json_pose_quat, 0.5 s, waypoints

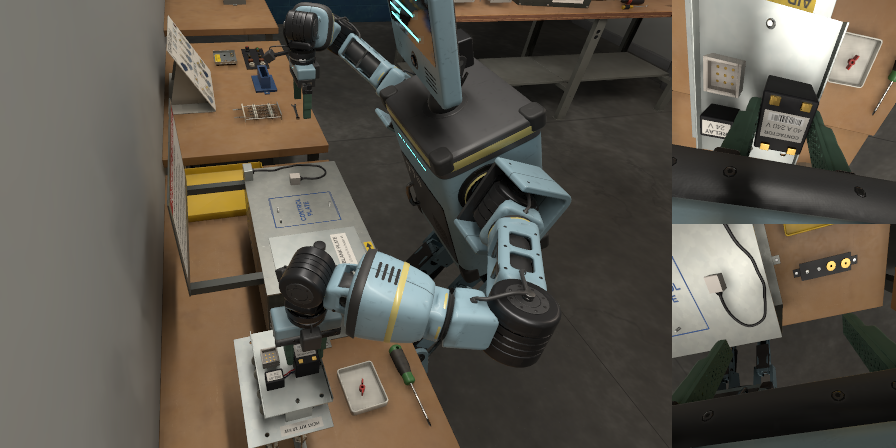R 364 -301 1142, -1 1 -100, 0 -100 -1, 110. L 510 389 1005, 1 0 -100, -100 -1 -1, 44. Base. Camera 618 822 1715, -24 -71 -66, -96 27 6
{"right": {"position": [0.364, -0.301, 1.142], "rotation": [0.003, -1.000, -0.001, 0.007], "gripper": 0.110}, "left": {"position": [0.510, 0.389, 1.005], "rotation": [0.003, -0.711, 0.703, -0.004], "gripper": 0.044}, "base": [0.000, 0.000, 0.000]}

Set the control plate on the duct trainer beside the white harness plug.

{"left": {"position": [0.510, 0.387, 1.029], "rotation": [0.004, -0.708, 0.706, -0.004], "gripper": 0.034}}
